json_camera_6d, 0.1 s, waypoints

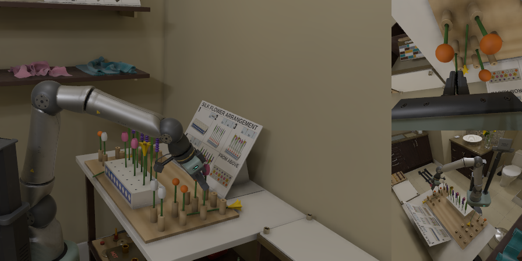R 26 172 1216, 45 76 46, -38 -30 87, 4. Camera 670, 4 -95 -31
{"arm": {"position": [0.026, 0.172, 1.216], "rotation": [-0.807, 0.569, -0.155, -0.381, -0.303, 0.873], "gripper": 0.004}}

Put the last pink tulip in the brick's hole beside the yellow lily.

{"arm": {"position": [0.025, 0.155, 1.211], "rotation": [-0.807, 0.570, -0.155, -0.382, -0.303, 0.873], "gripper": 0.000}}
